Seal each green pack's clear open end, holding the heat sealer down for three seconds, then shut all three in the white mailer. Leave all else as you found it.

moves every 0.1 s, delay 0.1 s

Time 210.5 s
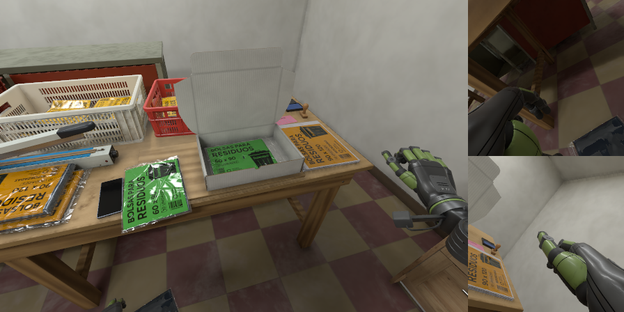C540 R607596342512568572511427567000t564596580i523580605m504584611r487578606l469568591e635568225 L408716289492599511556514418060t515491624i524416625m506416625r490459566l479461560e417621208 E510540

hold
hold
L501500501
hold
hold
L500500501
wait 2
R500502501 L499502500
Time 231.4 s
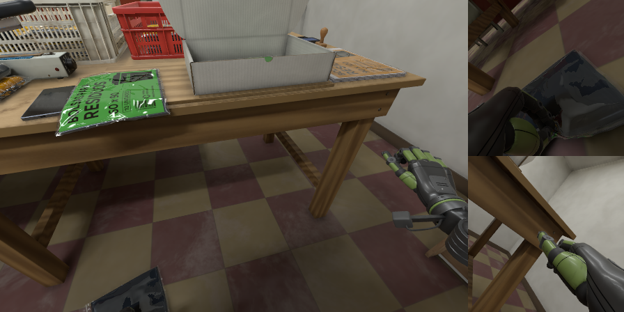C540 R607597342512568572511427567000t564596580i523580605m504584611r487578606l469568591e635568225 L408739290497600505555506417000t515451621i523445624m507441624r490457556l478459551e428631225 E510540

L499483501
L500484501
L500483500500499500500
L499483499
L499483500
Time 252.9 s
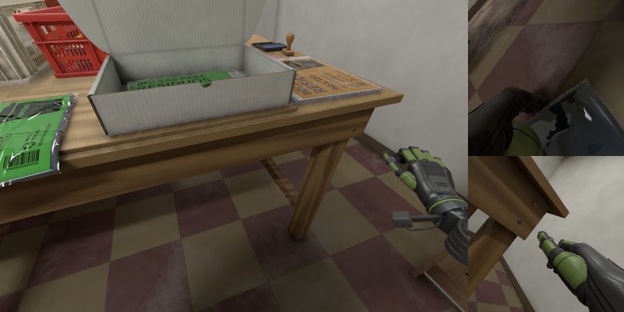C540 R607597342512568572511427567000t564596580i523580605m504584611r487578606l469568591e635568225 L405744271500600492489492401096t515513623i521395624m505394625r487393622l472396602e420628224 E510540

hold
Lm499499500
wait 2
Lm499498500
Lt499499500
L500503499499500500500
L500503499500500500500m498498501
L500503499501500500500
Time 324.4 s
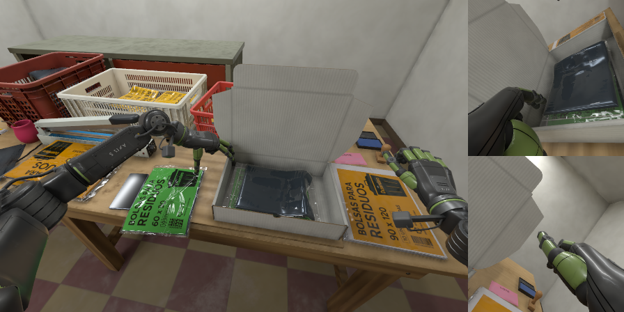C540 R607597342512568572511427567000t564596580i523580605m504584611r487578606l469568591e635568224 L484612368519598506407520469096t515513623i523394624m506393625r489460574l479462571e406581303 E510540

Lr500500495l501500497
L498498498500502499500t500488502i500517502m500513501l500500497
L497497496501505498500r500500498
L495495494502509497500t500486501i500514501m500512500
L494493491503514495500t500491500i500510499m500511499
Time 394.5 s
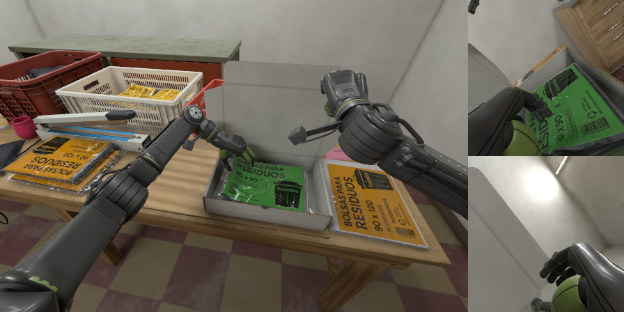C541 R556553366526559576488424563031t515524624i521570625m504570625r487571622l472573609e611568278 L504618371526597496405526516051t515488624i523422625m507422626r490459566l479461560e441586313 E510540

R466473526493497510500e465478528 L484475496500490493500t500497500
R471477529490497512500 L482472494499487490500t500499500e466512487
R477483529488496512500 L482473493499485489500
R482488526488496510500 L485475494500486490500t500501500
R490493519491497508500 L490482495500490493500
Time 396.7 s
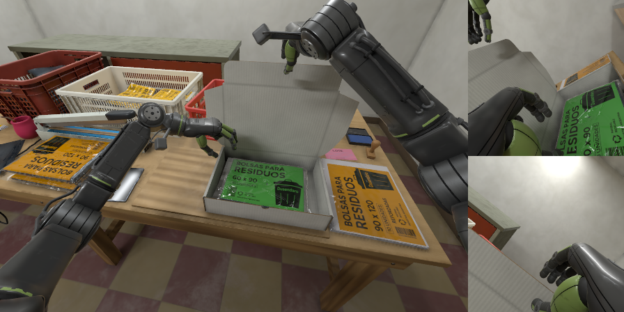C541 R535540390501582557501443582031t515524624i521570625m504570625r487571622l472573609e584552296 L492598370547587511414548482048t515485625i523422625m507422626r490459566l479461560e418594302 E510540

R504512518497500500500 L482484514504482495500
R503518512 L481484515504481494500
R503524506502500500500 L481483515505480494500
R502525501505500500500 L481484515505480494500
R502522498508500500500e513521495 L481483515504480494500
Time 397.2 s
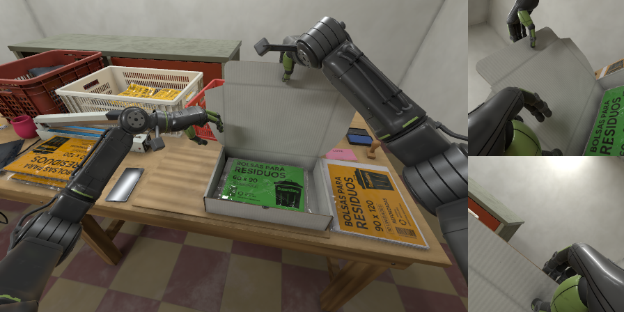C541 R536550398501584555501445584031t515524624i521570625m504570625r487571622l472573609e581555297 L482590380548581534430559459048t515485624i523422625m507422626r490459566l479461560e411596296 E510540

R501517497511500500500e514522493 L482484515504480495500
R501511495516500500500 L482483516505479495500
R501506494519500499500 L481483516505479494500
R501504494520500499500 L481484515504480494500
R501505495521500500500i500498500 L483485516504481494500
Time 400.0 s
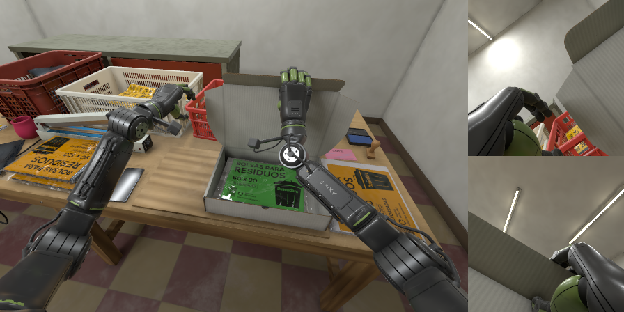C541 R536555392503496600499400496034t516524624i521575626m504573625r487570622l473583608e581597286 L464576396527567569476574438048t515485625i523422625m507422626r490459566l479461560e414604293 E510540

R500494495498502501500t499487500i500506500l501502501
R499499493501502500500t500495500i500503500l500500501
R499507490506501500500t500501501i500498500l500501501
R499514488509501499500t500504500i500496500l499500500
R499521487508500499500i500494500l499499500
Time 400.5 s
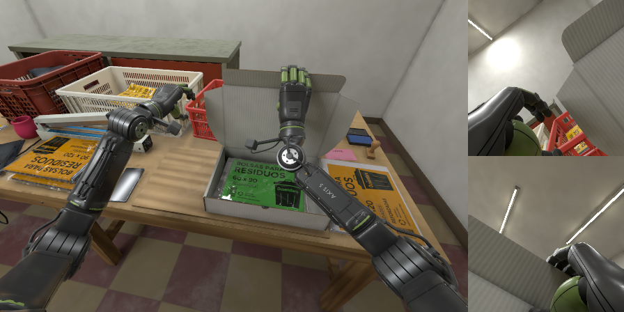C541 R535555388506493600499400493053t515513624i521584626m504578625r487579622l473589609e581599285 L464576396527567569476574438048t515485625i523422625m507422626r490459566l479461560e414604293 E510540

R499525488505500500500t500502500i500493500r500499500l500497500
R499528490498500501500i500492500l500497501
R500528492491500501500i500491499l500495501
R502527496487500501500i500491499
R502525500485500501500i500492499r500497499
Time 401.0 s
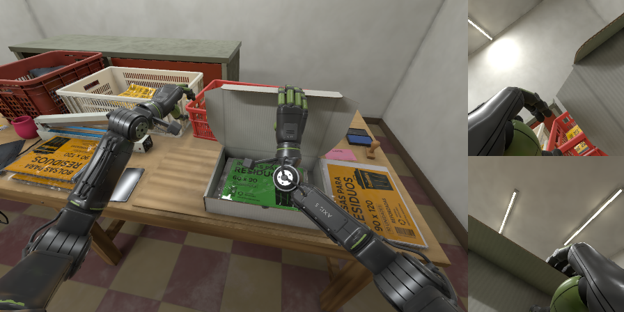C540 R534566383506495600499400495051t515515624i521581625m504581626r487581622l473586609e582605280 L464576397527567569476574438048t515485624i523422625m507422626r490459566l479461560e414604294 E510540

R502522503486500501500m500496499r500496499l500497500
R503516503489500501500i499492500l500496500
R502509499491500501500i499492500m500495499l500497500
R500501491492500501500i499492500m500493499r500497500
R498493480492500501500m500493499e508502494
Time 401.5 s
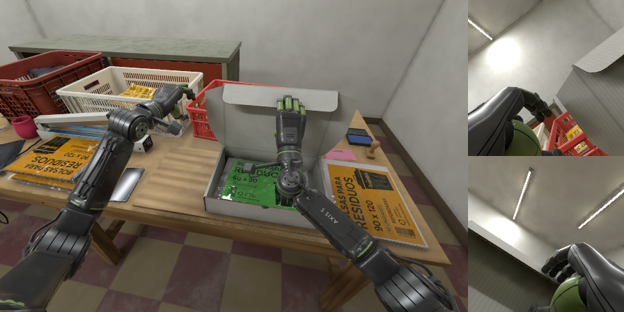C540 R535574383506514599501401514049t515515625i521578626m504581625r487578621l473581609e582608276 L464576397527567569476574438048t515485625i523422625m507422626r490459566l479461560e415604294 E510540

R500488471491500501500i500494499m500494499r500501500e513500493
R507487468489500501500e519497492
R518489471488500501500i500497499e525494491
R532493478489499501500m500499500e535489488
R545496484490499501500i500502500e543484482
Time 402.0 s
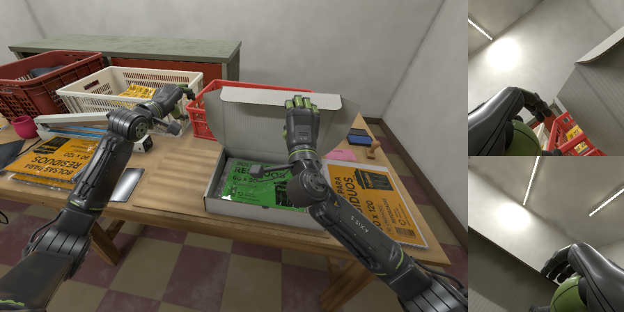C541 R539569368505533594502405533044t515515625i521573625m504576625r487579621l473581609e591608272 L464576396527567569476574438048t515485625i523422625m507422626r490459566l479461560e415604294 E510540

R551497488491498500500i500505501m500502501e546480477
R554497489492498500500m500503501e546476473
R554498489492498501500e544473470
R552498491492498501500i500502500m500502500e538471470
R552501498491498500500e533470472
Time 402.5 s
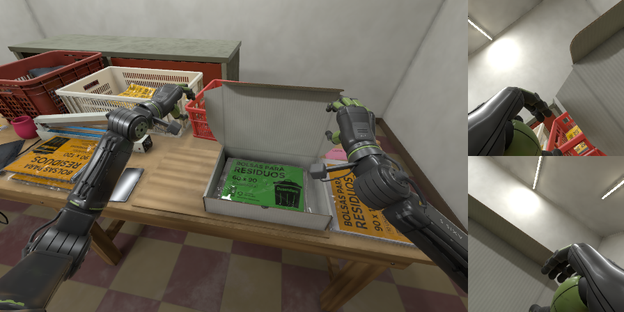C541 R566569362502548588501412548047t515515625i521577626m504577625r487579621l473581609e614596259 L464576396527567569476574438048t515485625i523422625m507422626r490459566l479461560e414604294 E510540

R550504506491498500500e525470479
R547508514491498500500
R545509521490498500500 L500499501
R541509526490498500500 L502499505
R534507530492499500500 L504499511499500500500
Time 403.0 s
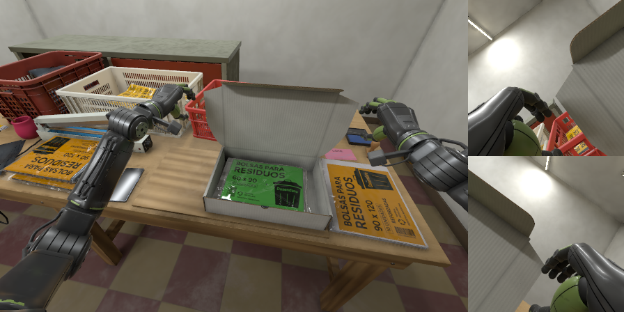C540 R592574370499563578498422563048t515515625i521579626m504578625r487579621l473581609e627581250 L464576397527567569476574438048t515485624i523422625m507422626r490459566l479461560e414604294 E510540

R521505535493500501500 L508499521497499501500
R510502539494501500500 L512499530496499502500
R502500541495501500500 L514499535496499502500
R498500537496501500500 L513499533497499501500
R497499526497502499500e484487527 L509498524498499501500
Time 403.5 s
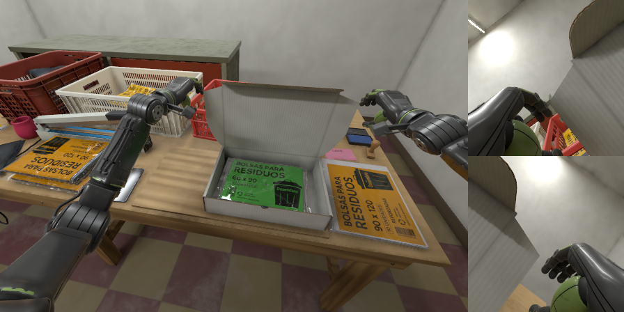C541 R601576389498571570499430571048t515515625i521579626m504578625r487579621l473581609e622571263 L469576411525572565475570433048t515485624i523422625m507422626r490459566l479461560e422597303 E510540

R497498515498501499500e489490518 L505498514499499501500
R498497506 L502497505
hold
hold
hold
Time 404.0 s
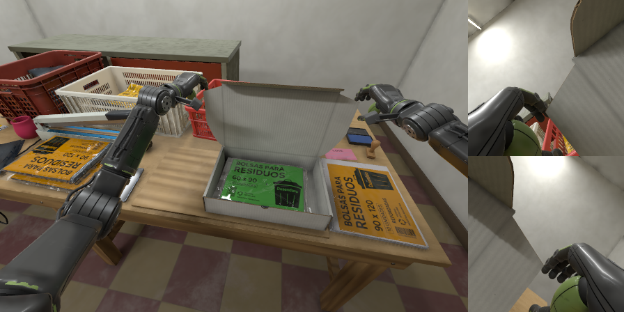C541 R600576396499573568499432573048t515515625i521579626m504578625r487579621l473581609e618567271 L472576417523573564475568432048t515485624i523422625m507422626r490459566l479461560e428592308 E510540

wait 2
R498499499 L498499499
hold
R498499499
L499499498
hold
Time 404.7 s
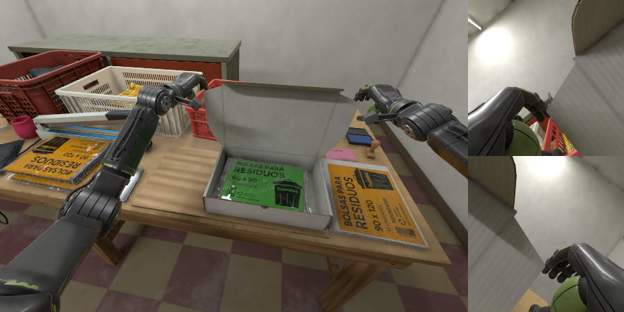C541 R600576396499573568499432573048t515515625i521579626m504578625r487579621l473581609e618567271 L471576417523573564475568432048t515485625i523422625m507422626r490459566l479461560e428592308 E510540

hold
R497499499 L501499499
R495499499 L504499499
R491499500 L508498498
R487498500 L511498496499499499500
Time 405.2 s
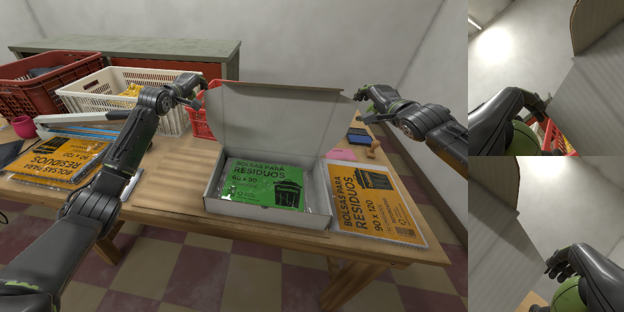C541 R599576396499573568499432573048t515515625i521579626m504578625r487579621l473581609e617568271 L472576417523573564475568432048t515485624i523422625m507422626r490459566l479461560e428592308 E510540

R486498497500501501500 L511498492
R487498493 L509499489
R488499489501501501500 L507499486500500499500
R490498488501501502500 L504499485500499498500
R490499488501501505500 L504499485499498495500t502500500
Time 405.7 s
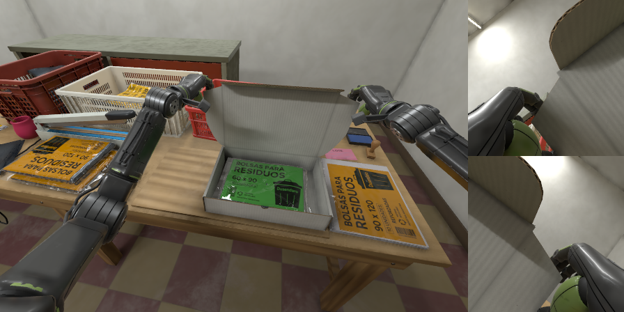C541 R593576394500573568501432573048t514515624i521579626m504578625r487579621l473581609e617571271 L477576413523573564476568431048t513485624i523422625m507422626r490459566l479461560e431595307 E510540

R488499488501503507500t504500500 L505500485499497493500t505500500
R487499488501505510500t507500500 L506500485498495490500
R486499489502506514500t510500501 L507500485496493486500t511499501
R484500490501507518500t514501501 L509501485494492483500t515499501
R482501491500508520500t517502501 L511501486493492481500t519499502
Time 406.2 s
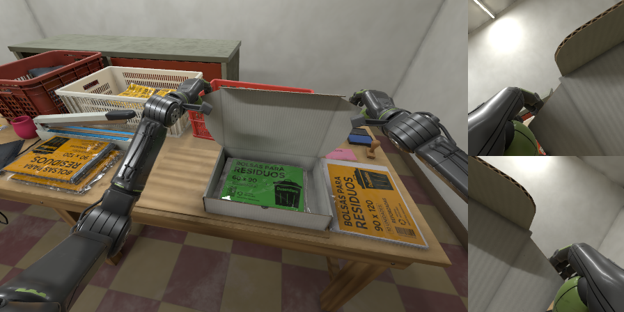C541 R590577387495571570516432571049t504514623i521579626m504578625r487579621l473581609e618577267 L478576406528572564492568427049t503485623i523422625m507422626r490459566l479461560e433602303 E510540

R483502494499508518500t518501501e491512505 L512502489492493483500t520500501
R485503497498506516500t512500500 L512503492492495486500t514500500e517505498
R485501499497500512500t508499500 L512502495493500490500e505499501
R486501500496493507500 L512501496495506494500t505500500
R486500501497486503500t504498501 L511500496496513498500t503501500
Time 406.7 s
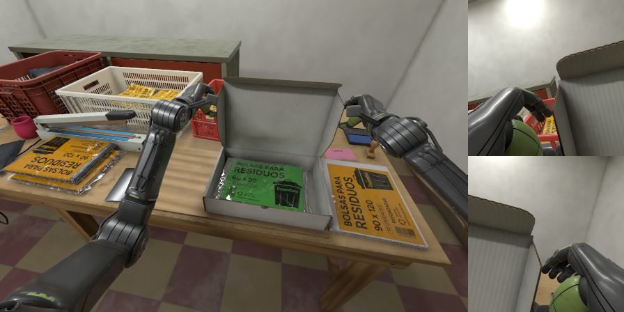C541 R583578385480570568541443571046t520517624i521579626m504578625r487579621l473581609e615583269 L484578401542570557515557419046t521483624i523422625m507422626r490459566l479461560e441606301 E510540

R488499501498481501500t503497501 L511499497498519500500t502502500
R490499500499480499500t502497501 L509499497500521501500t501503501
R491500499499480498500t501497500 L507499496500521502500t501502501
R493500498499481498500t500497500e501489503 L507499494500520502500t500502500
R495500497500482497500t500499500e496499506 L508499494501519503500t499500500
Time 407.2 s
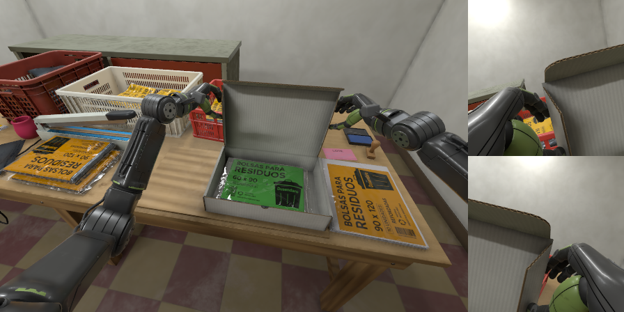C541 R576578384459573555515446583049t519515625i521579626m504578625r487579621l473581609e619574268 L489578399557573539488554417049t519486625i523421625m507422626r490459566l479461560e434600304 E510540

R494500497500484497500t499500500e495500506 L506500495501516503500i501501500
R495499497500489498500t499502500 L505500495501512502500t500498500
R496499498500494499500 L504500496501507501500t499495499m500502499
Rt500502500i500499500 L504500497t499490499i501504500m500504499r500500498l500500498
Rt500507500i500497500m500498500 Lt500487499i500506500m499506499r500500497l501500497
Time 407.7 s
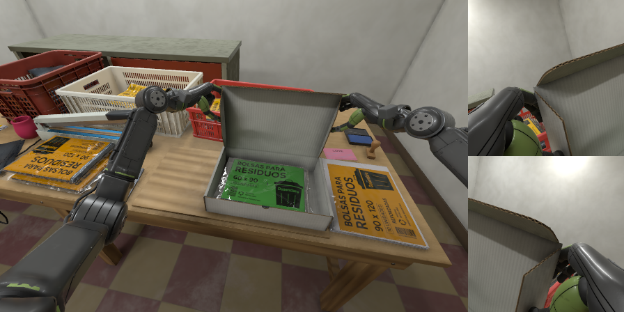C541 R574578383450575544493446584052t516512625i521579625m504578625r487579621l473581609e618573270 L491578397562574525466554423051t516488625i523421625m507422625r490459566l479461560e431595307 E510540

Rt500512498i500494499m500497499 Lt501488499
Rt501514498i500494499 Lt502493500m500503500r500500497l501499497
R498500498501499500500t502513498i500495499m500497499r500496500l500496500 L503501497t503493499i501505499m500503499r500500497
R497500496501499499500t503511499i500496500m500497500 L503502494501501502500t503492498i501505499m500503499l500500498
R496501492501498498500t503511499i500496500m500496500l500496500 L503503491502502503500t503492499r500500497l500500498
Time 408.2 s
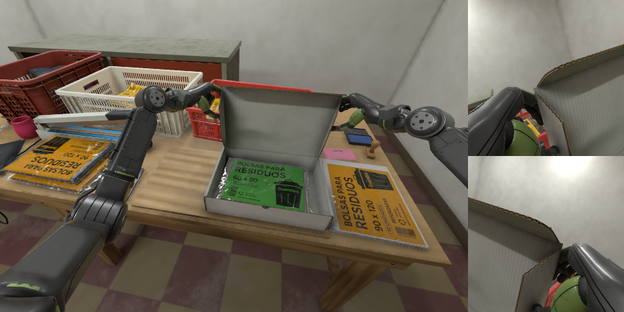C541 R574579383450575543492446584041t513518624i520573625m504575624r487578621l473580609e618573270 L491578397562574524466554423038t513480624i522425625m506428624r490459562l479460556e431595307 E510540

R494504487502497496500i500496500r500493500l500493500 L503506485503504504500t503494499m500501500l500500498
R492507482503496495500t503510499i500496500m500497500r500493500l500493500 L502509479504505505500t503497500i500502500m500499501r500499497l500499498
R491510478503495494500r500493500l500493500 L502512476505505505500t503500500m500498501l500499498
R491513476503495494500t502504500i501500500 L501515474505505505500t503502501i501500500m500498501l500499499
R491516475503496494500t502501500i501501500 L499518473505504505500t503504501m500498500r500499501l500500501
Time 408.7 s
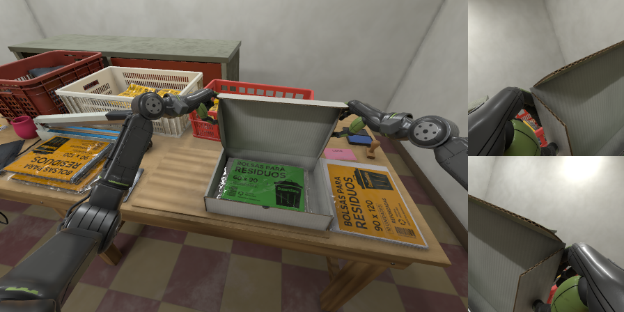C541 R572582375453577543483444581031t513523623i520568625m504571624r487569621l473571609e621575265 L490581390559577525457556429033t512475623i523426625m506429624r490459558l479459553e427599303 E510540

R491519475503496494500t502499500m500501500 L498521473505504505500t503504501r500500502l500501502
R492522476502497495500t502498500i500501500 L498522476504503504500t503504500m500498500r500500503l501501503
R493523479502498497500t502498501m500501501 L498523479503502502500t503501500i500503500m500501500r500501503l501501503
R493523481502498498500i500501501 L497525482502501501500t503498500m500501500
R494523482502499498500t502499501e505504485 L497525483502500501500t503493500i499505500m500505500l500500501
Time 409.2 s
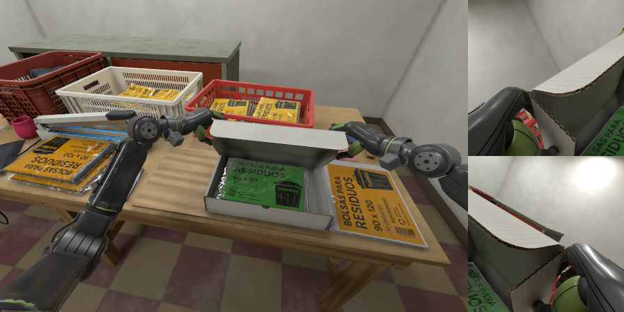C540 R569592364458579545473442577034t513522623i521570625m504571625r487567621l473569609e626578255 L489591377555579528449558437038t512479623i524426625m506427625r490459561l479460555e420608294 E510540

R495521485502499498500i500501500 L498524485502500501500t503490499i499505499m500505499r499499498l500500498
R495519488 L498522487502500501500t503493500i499504500m500503500
R496513492t503500500 L499517490t503495500r500500497
R497506495501500500500 L499512494t503497500i500502500m500500501r500499498l500499498
Ri500502500m500503500r500508500l500508500 L500507496t503499500r500500499l500499500
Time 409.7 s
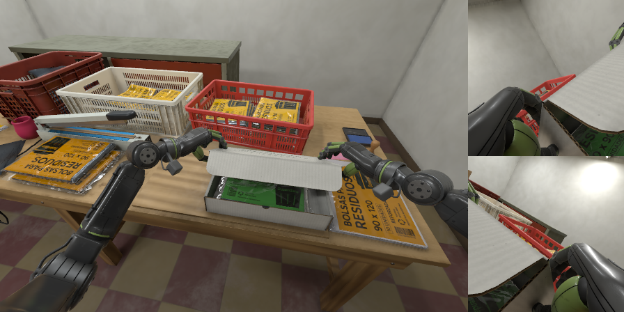C540 R568602357459578547471440575037t512519624i521571625m504571625r487567621l473569609e627581249 L488602370554578531448560439033t512477624i523427625m506431624r490458559l479460554e417614284 E510540

R498499498500500500500t504502500 L500504498500500501500i500501500m500499500r500500501l500500501
Rt505503500m500502500 Lt503500500r500501503l501501502
Rt506503500 Li500501500r500501503l501501502
Rt506504500 Lt503500500r500501503l501501502
R499499499t507504500 L499499499500500500500l500500502
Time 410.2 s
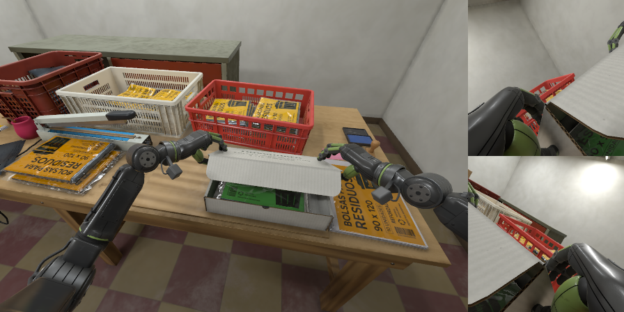C541 R568603357459578547471440574041t512517624i521573625m504574625r487575621l473577609e627581248 L488604369554578531448560440035t512478624i524427625m506429625r490459561l479460555e416615283 E510540

Rt507505500 Lr500500502
hold
Rt506504500
Rt506504500
Li500501500
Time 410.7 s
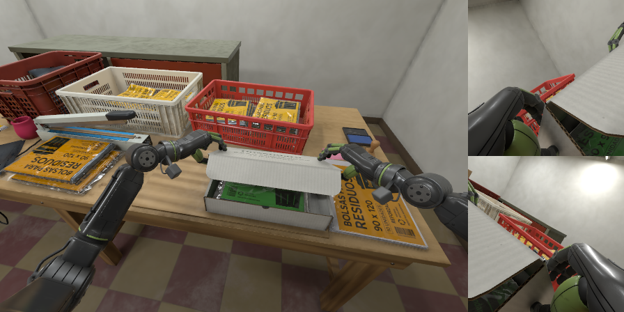C541 R568603357459578547470440574039t515519624i521573625m504574625r487575621l473577609e627581248 L488603370554578531448561440036t511479624i524426625m506429625r490459564l478460557e416615283 E510540

R496497498 L501502498l500500501
R495496498 L502504498t504500500
L502504497r500500501
L501504498
hold
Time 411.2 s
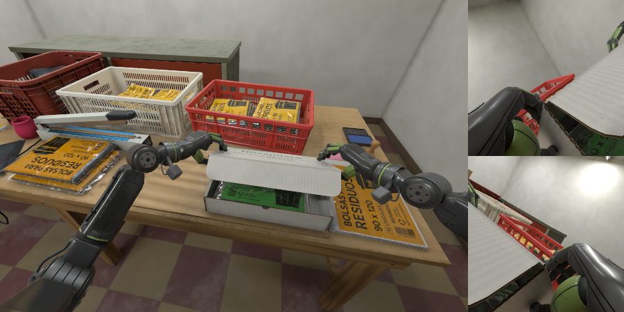C541 R568603357459578547470440574040t515519625i521573625m504574625r487575621l473577609e627581248 L488604369554578532448561440036t512479624i524426625m506429625r490459564l478460558e416615283 E510540

Rt505505499
hold
hold
hold
R498497498t505506499
hold
hold
Rt504506499
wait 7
Rt504506500
hold
hold
hold
hold
hold
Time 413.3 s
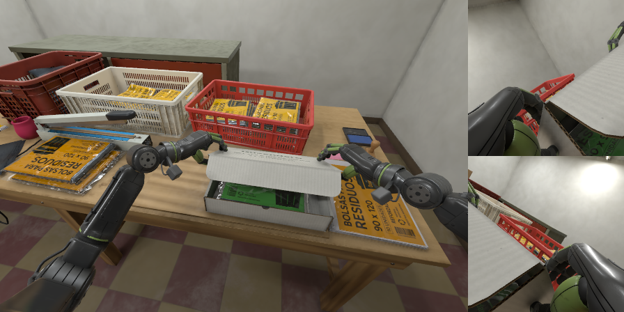C541 R568603356459578547470440574039t515520625i521573625m504574625r487575621l473577609e628581248 L488604369554578532448561440036t512479624i524426625m506429625r490459564l478460558e416615283 E510540

Rt504506499
hold
hold
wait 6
R502496498500501500500t503503499i500502500m500502500r500501500l500502500 L501502498498500502500
R507496496500504500500 L500502498497501504500t503503501i500499500m500497501r500500501l501500501
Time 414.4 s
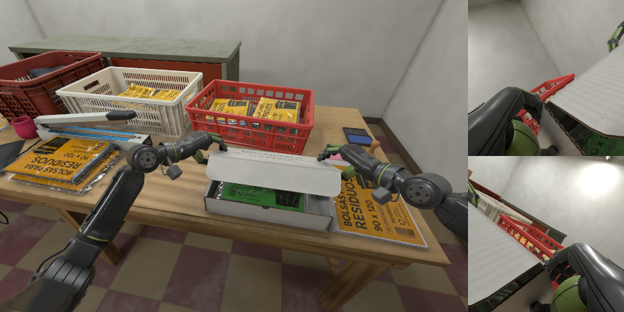C541 R568603356459578547470440574039t515520625i521573625m504574625r487575621l473577609e628581248 L488604369554578531448561440036t512479624i524426625m506429625r490459564l478460558e416615283 E510540

R514494494499507500500t503502499 L500501498496503505500t503506501i500496500m500493501
R519491491499509500500 L499499499495504507500t503507501i500495500m500491500r500500501
R518481490499511499500 L498498499494505508500t504506500i500495500
R514470490500512498500t498497501 L498497499494505508500t504505500
R509457490500512497500t497496501 L498497499496504507500i500498500
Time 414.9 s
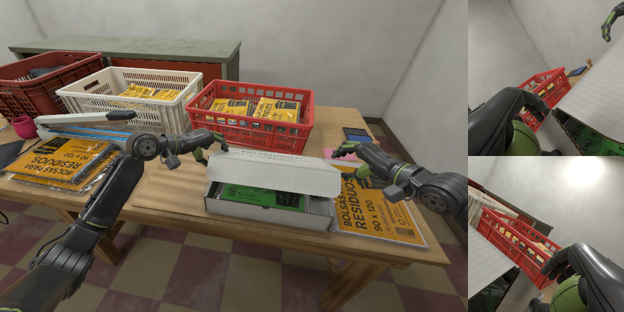C540 R576597353468579552482441579039t518522624i521575625m504576625r487576621l473578609e630580242 L487604369547586521437549440051t514486624i524420625m506420625r490459565l479460559e415610288 E510540

R503449489500511496500 L498498499497503506500t501500500
R496448489501510496500 L498498499498502504500t500499500
R488452490501509495500 Lt499499500
R474465490501508495500e493496526 Li500501500
R461477490502506496500 Li500502500
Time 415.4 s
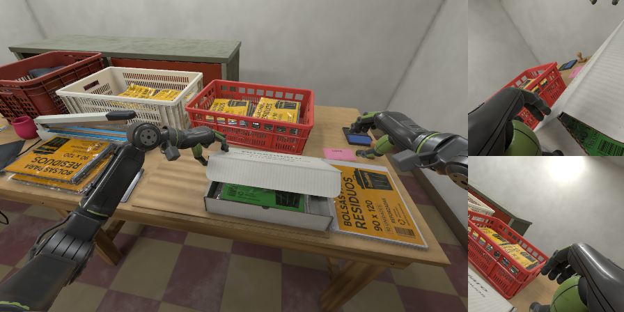C540 R575572348485580557492441581042t516518625i521575625m504576625r487576621l473578609e630576244 L487603369541590515431541440053t515487624i524418625m506420625r490459565l479460559e415606293 E510540

R450488491504505496500
R444494491504504496500 Li500503500
R443501490503503497500
R444506489503502498500e465513542 Li500503500
R446511488503501499500e464514536 Li500504499
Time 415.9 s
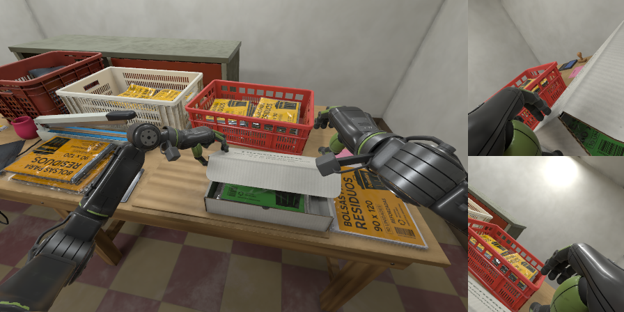C541 R548569343494577563495437577042t515518625i521575625m504576625r487576621l473578609e618581266 L487604369541590515431541440053t515487624i524418625m506420625r490459565l479460559e415606292 E510540

R448514488503500499500e461516531
R452518488503500499500e461517525
R456519489503500500500e463517519 Li500504500
R463521492503500500500e469518511
R471522495502500500500e477517505
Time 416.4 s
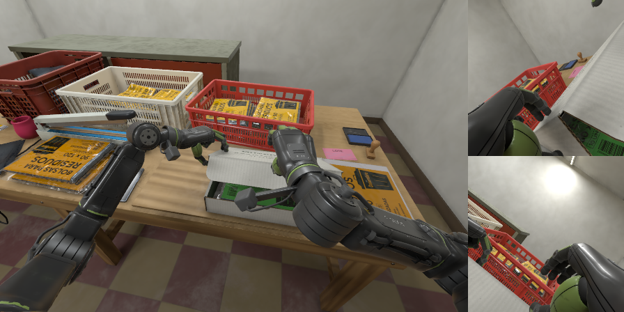C541 R522577337495573568495432573042t515518625i521575625m504576625r487576621l473578609e597590281 L487603369541590515431541440053t515487624i524419625m506420625r490459565l479460559e416606292 E510540

R481522500502500500500e486514500 L501500499
R489519505 L501500500
R496514509 L500501505
R500511510 L500502510
R502508509 L500505517i499503501
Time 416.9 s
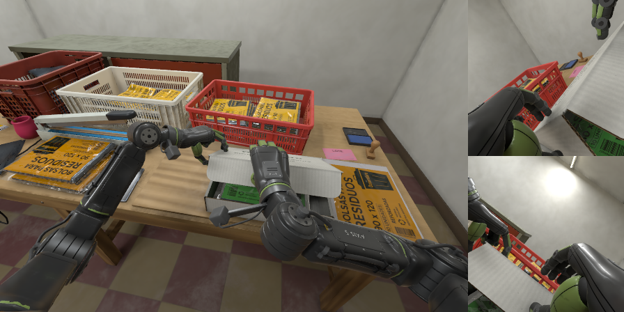C540 R514588340496572569495431572043t515518625i521575625m504576625r487576621l473578609e590596282 L487604370541590515431541440052t515487624i524421625m506420625r490459565l479460559e416606293 E510540

R502505507 L500508523
Rt500501500 L501512527500500500500i500498500
L502516529
Rt500502500 L502518529
Rt500503500 L503518527i500498500
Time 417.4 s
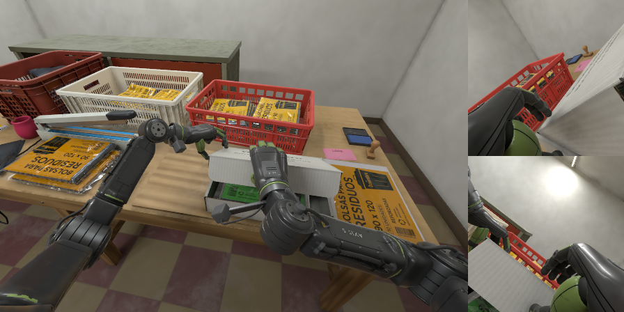C540 R515590342496572569495431572044t515516625i521575625m504576625r487576621l473578609e591597281 L487611384541590515431541440052t515487624i524421625m506420625r490459565l479460559e423603299 E510540

L503518523i500499500
L502518518
L501516513
Rt500503499 L501513508500500500500
L501511503
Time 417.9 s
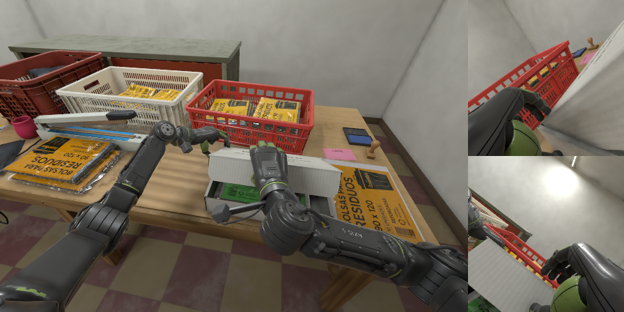C540 R515590342496572569495431572043t515517625i521575625m504576625r487576621l473578609e590597281 L487620395542590515432542440054t515487624i524417625m506420625r490459565l479460559e431600304 E510540

L500509500i500504500
hold
L500507498i499506500
Li499507500
Li499508501m500502501
Rt499501500
R501501501 Li499509500
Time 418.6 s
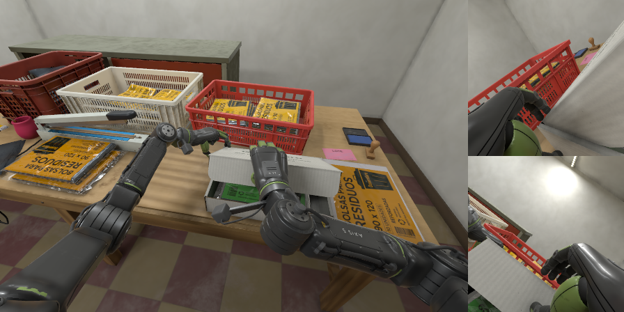C540 R515590342496572569495431572042t515519624i521575625m504576625r487576621l473578609e591597282 L487621397543589516432543440054t515487624i524416625m506419625r490459565l479460559e433600305 E510540

R502502502t499501501 L500506498i499509500
R503505504 Li499510500m501501500
R504509505501499500500t499500501 L500505498
R504513506 Lm501501499
R504515506t498500500 Li499510499m500500499
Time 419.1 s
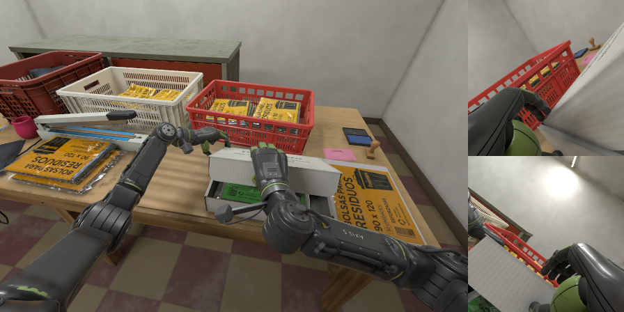C540 R515592344495572570495430572042t517518625i521575625m504576625r487576621l473578609e592598280 L488621397543589516432543440053t515487624i524418626m507420626r490459565l479460559e433599305 E510540

R503516504e504503495
R503517503t496501499 L499506498
R502518502t496501499
R502519501 L499506498
R502519500 L499506498i499509499
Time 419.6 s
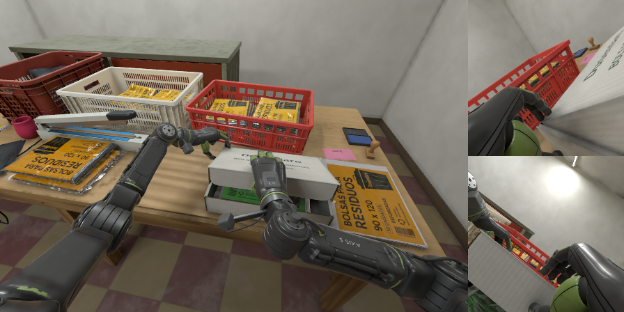C540 R516600345494572569495430572044t517517624i521575625m504576625r487576621l473578609e593601278 L488621397542589516432543440052t515487624i524420626m507420625r490459565l479460559e433599306 E510540

R502519500499500499500t496502500 L498506498
R501518500t496503500 L498506497
R500517499499500500500e501504495 L499507497
R500515499499500500500t499504500 Lm499500501
R500512500499500500500t500505500 L499507497i500508499
